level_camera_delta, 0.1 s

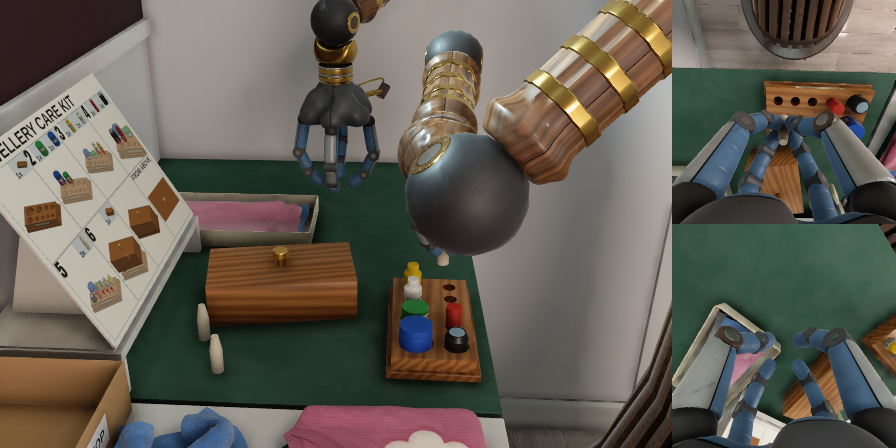R -3 518 1255, 0 100 0, -14 0 -99, 43, tips 0 -31 179, 30 0 179, 0 31 179, -31 0 179. L 162 529 1016, 1 100 0, 67 0 -74, 12, tips 0 15 178, 16 0 178, 0 -17 179, -15 0 179. Base. Camera 652, 0 44 90, 100 1 0

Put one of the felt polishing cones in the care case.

R500500500500500500501i500500500m500501500r500500500 L515520508500500500488t500490494i485499491m500516491r516500491 B500500500
